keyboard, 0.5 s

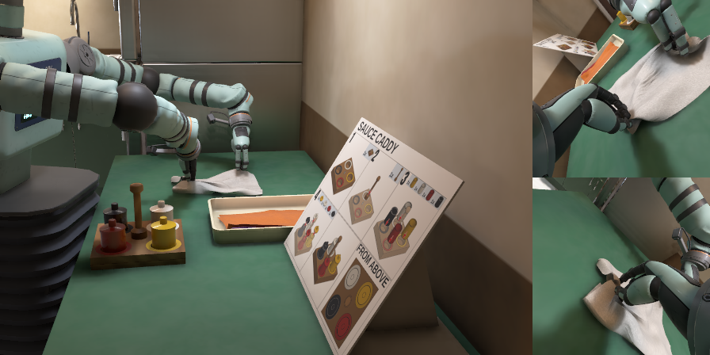R -196 458 1450, 0 99 16, 10 -15 98, 0, tips 16 48 99, 18 71 107, 4 34 103. L -67 446 1537, 1 100 -2, -24 2 97, 0, tips 11 -30 105, 18 -38 99, 4 -37 96. Base. Camera 483, 0 29 96, 100 -1 0

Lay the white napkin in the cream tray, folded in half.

R> z13 thumb -2 -15 6 index 0 10 -1 middle 1 6 2
